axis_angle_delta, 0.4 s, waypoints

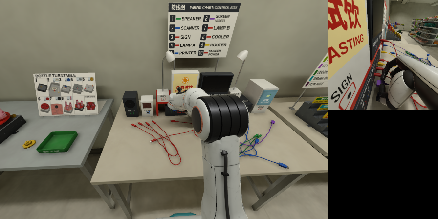R 729 -111 35, 49 -13 -86, -17 -98 6, 4, tips 25 48 154, 32 82 158, 9 64 89, -15 61 80, -31 59 72. Base. Head -3 37. Camera 29 152 622, 80 -4 -60, -5 -100 0

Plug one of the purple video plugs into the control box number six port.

position: 0.8 0.1 0.1; rotation: -0.02 -0.11 0.99 8.4; gripper: 0.0; thumb: 0.3 1.9 -1.0; index: -0.2 -2.2 -1.4; middle: 0.0 0.0 0.0; ring: 0.0 0.0 0.0; little: 0.1 0.0 0.0
base: 0.0 0.0 0.0
